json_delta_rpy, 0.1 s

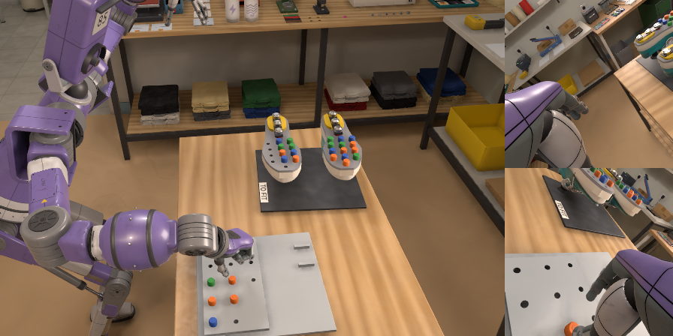R 513 -459 66, 2 2 -100, 74 67 3, 23, tips 15 21 124, 15 73 126, 6 44 74, -10 40 66. L 421 330 358, 0 0 -100, -100 0 0, 96, tips 15 12 123, 21 -106 124, 4 -106 125, -13 -107 122. Base. Camera 494 -1205 911, 7 79 -60, 100 -10 -1

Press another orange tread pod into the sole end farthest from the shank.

{"right": {"position": {"x": -0.9, "y": -1.1, "z": -1.0}, "rotation": {"roll": 0.2, "pitch": -0.2, "yaw": 0.0}}}
